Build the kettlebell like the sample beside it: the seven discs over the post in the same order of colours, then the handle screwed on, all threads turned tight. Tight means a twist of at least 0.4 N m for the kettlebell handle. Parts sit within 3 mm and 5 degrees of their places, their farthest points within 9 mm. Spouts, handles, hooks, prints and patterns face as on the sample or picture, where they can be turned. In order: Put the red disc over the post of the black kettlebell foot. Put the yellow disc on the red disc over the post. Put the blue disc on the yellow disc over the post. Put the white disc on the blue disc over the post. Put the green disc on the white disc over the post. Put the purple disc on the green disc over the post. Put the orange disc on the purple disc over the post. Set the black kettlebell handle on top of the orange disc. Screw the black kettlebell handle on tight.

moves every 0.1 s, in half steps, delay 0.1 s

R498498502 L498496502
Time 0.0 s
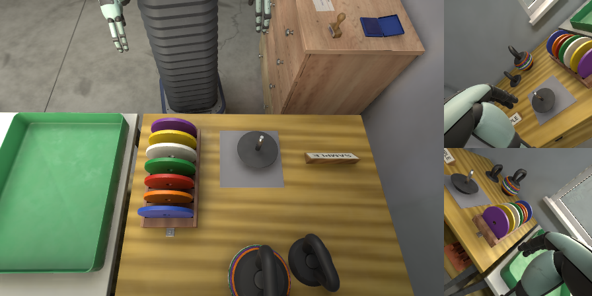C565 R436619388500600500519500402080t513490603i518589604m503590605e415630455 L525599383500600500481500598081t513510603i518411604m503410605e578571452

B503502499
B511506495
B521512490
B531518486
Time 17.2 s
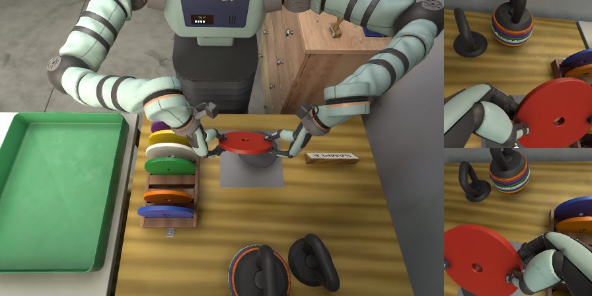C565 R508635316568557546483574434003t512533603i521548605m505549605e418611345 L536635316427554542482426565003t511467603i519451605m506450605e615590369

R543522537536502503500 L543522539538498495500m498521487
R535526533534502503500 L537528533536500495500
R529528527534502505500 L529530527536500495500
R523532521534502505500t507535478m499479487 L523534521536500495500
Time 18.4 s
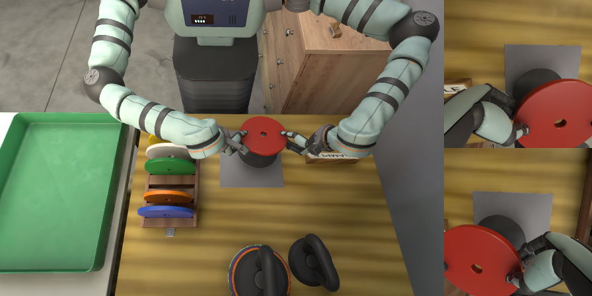C565 R520648326567532567478595477003t512533603i520548605m505549605e433616343 L548649326429532563477405522003t511466603i519451605m506450606e613595366

Lm498523485
L498496504
hold
R496496504500500502500
R494496504
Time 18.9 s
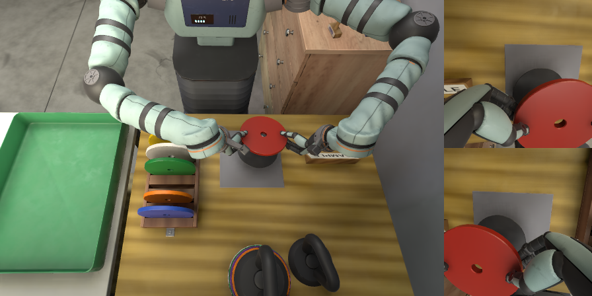C565 R520648326567532567478595477003t512533603i519548605m505549605e433616343 L548649326429532563477405522003t511466603i519451605m505450606e613595366

R494496504 Lt509466479
hold
hold
hold
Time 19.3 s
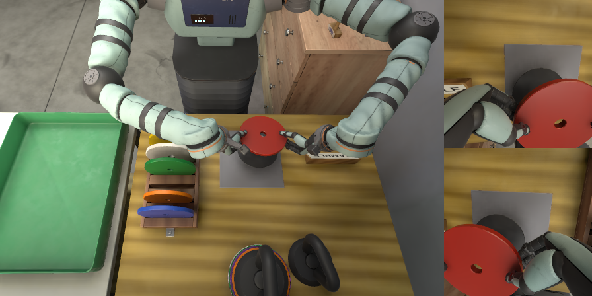C565 R520648326567532567477595477003t512533603i519548605m505550605e433616343 L548649326429532563477405522003t511466603i519451605m505450606e613595366

R494496500 L498496502
R494500500 L496498500
R494504500 L498502500
R496506502 L498508502
R496512502 L500514502
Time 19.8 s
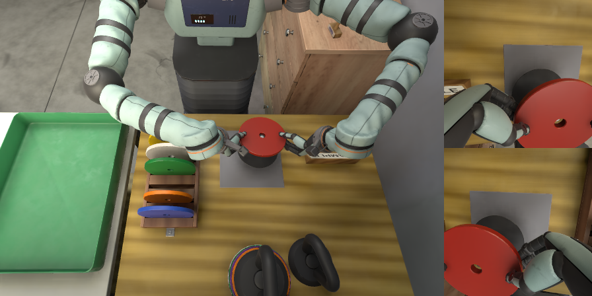C565 R520650325567532567477595477003t512533603i519548605m505550605e433617343 L547651326429532563477405522003t512466603i519451605m505450606e613596365

R496516502 L500516502
R496518502 L500518502
R496518502 L498516502
L498508502t509467479m499524484
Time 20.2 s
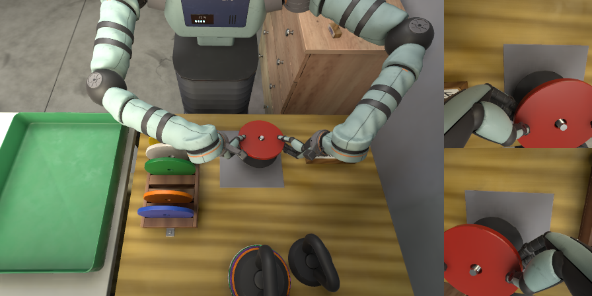C565 R520655325566532567477595477003t512533603i519548605m505550605e433620344 L547656326429532563477405522003t512466603i519451605m505450606e612598365

R496498502 L500500502
hold
hold
R498508504494500504500t506527486i497482492m499482490 L498506504496500494500t507474486i497517492m499519489
R498518504488500510500t502510497i499494498m500494497 L498518504490500488500t502490497i499506498m500507497
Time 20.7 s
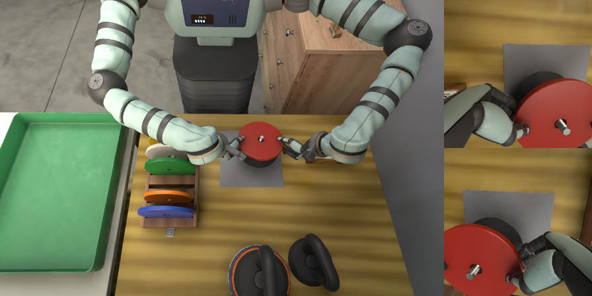C565 R520656325566533567477594477003t512533603i519548605m505549605e433621344 L547657325429532563476405522003t512466603i519451605m505450606e612599365

R498522504486500514500t500499500i500501500m500501500 L496522504485500484500t500501500i501500500m500499500
R500522506483500517500t500498500 L496522506483500483500t500501500i504499500
R498520506483500517500t500497500i500501499m500500499 L496518506483500481500t501502499i501499499m499499499
R494514504485500517500t500497500i500500499m500500499 L500512504485500482500t500503500i500500499m499500499
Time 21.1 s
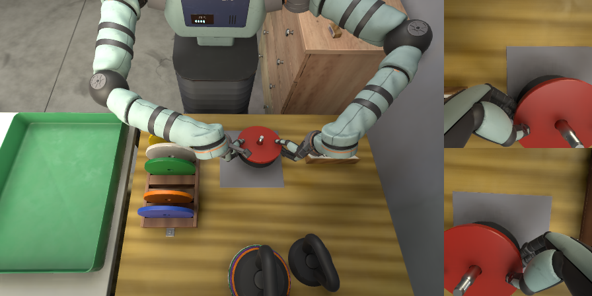C565 R520663326562547563467588466008t512532603i520552606m505554607e435620344 L547663326434547559466412532008t511467603i519447606m505446607e612599365

R488506504490500510500t500494500i500502499m500502498 L506506504492500490500t500507500i500498499m499498498
R484500505t501494501i500502499 L512502504t501507501i501498499m500499498
R480500503e488512504 L516502503m501500498
R480500501 L518500503t501503501
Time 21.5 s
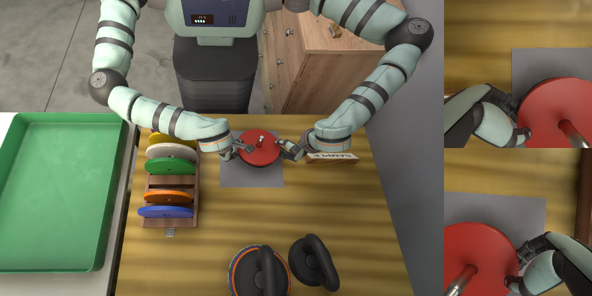C565 R517666326559554560462584461018t512527604i521558606m505557605e433620344 L549666326437554556460416536018t512474604i520444605m504443605e613598366

R480500501i499497499m500498500 L520500503m501501500
R478496503498500500500t500499500i499496499 L518496501498500498500m500502501
R482480503494500498500 L510476502496500500500i500502500
R486458502490498498500i500498500 L504452502492500502500
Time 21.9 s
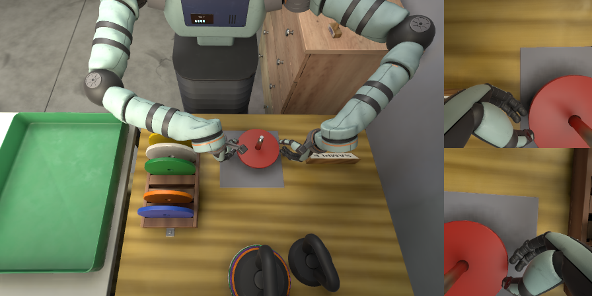C565 R513666326559555559462584460018t513525604i520556605m505555605e429620344 L553666326437555556460416537019t512476604i520444605m505444605e615597368

R480432503484496497500 L502426504486502502500m500501500
R474416505480496495500 L498410504482504503500
R466418505476494495500 L486414504478506505500i500501500
R456430503474494495500 L474432505474506507500
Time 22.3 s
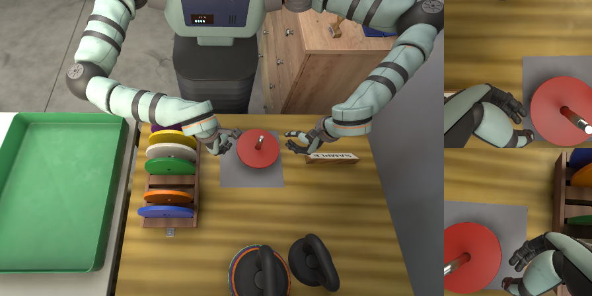C565 R509651326559561553465578448017t513525604i520554605m505555605e420610344 L553650326437560550463420548018t512476604i520445605m505445605e619589374

R446446502472494493500e439488518 L460454503470506507500
R438460502470492493500 L448470502468508507500e498490500
R432468504468492493500 L440478504466508507500
R430472504468492493500 L438482504466508507500
